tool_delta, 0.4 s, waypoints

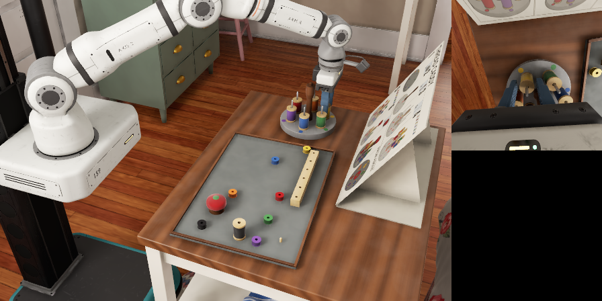R 266 753 1216, -1 100 0, -42 0 -91, 37. Base. Camera 1595, -2 60 80, 100 3 0

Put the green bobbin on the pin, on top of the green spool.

R500513433500500500497 B500500500
